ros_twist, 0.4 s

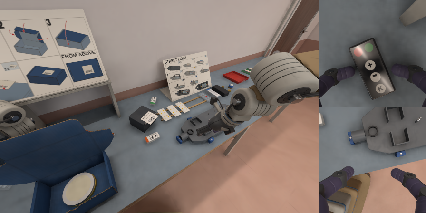R 400 -194 971, 33 9 -94, 25 -97 0, 56, tips 0 -37 146, 0 36 146. L 380 564 804, 2 24 -97, 100 -8 0, 51, tips 0 35 133, 0 -33 132. Base. Head 0 41. Camera 106 2 1369, 75 0 -66, 0 -100 0

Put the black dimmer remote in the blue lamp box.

right_twist: {linear: {x: 0.000, y: 0.000, z: 0.000}, angular: {x: 0.00, y: 0.00, z: 0.00}}
right_gripper: {position: 0.056}
right_thumb: {thumb_x: 0.000, thumb_y: 0.000, thumb_z: 0.000}
right_index: {index_x: 0.000, index_y: 0.000, index_z: 0.000}
left_twist: {linear: {x: 0.002, y: 0.003, z: -0.003}, angular: {x: 0.00, y: 0.00, z: 0.00}}
left_gripper: {position: 0.026}
left_thumb: {thumb_x: 0.000, thumb_y: -0.010, thumb_z: -0.002}
left_index: {index_x: 0.000, index_y: 0.021, index_z: -0.009}
cmd_vel: {linear: {x: 0.000, y: 0.000}, angular: {z: 0.000}}
head: {pan: 0.00, tilt: 0.00}
